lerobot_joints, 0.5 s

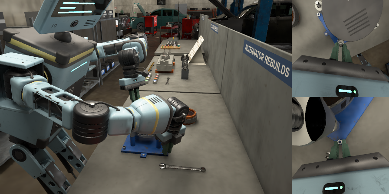R joints 103 31 -91 76 95 -81 -89, 555 -169 866, -14 16 -98, 74 68 0, 12. L joints 123 19 -94 115 89 -79 53, 406 -7 1003, 15 -14 -98, -69 -72 0, 12. Torso joints 436. Base. Camera 569 -885 1397, -12 92 -38, 99 12 -2
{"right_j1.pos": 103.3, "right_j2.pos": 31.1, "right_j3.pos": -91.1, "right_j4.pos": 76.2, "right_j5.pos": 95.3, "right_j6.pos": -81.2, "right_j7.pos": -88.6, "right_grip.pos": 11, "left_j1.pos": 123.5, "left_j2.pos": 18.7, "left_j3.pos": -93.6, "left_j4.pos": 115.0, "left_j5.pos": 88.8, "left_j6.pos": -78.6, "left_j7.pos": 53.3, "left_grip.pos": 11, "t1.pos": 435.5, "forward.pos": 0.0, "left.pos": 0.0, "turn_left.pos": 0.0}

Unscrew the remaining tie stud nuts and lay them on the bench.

{"right_j1.pos": 103.2, "right_j2.pos": 31.0, "right_j3.pos": -91.2, "right_j4.pos": 76.2, "right_j5.pos": 95.2, "right_j6.pos": -81.0, "right_j7.pos": -88.7, "right_grip.pos": 0, "left_j1.pos": 126.8, "left_j2.pos": 10.5, "left_j3.pos": -95.4, "left_j4.pos": 110.7, "left_j5.pos": 90.3, "left_j6.pos": -87.1, "left_j7.pos": 110.2, "left_grip.pos": 0, "t1.pos": 435.8, "forward.pos": 0.0, "left.pos": 0.0, "turn_left.pos": 0.0}
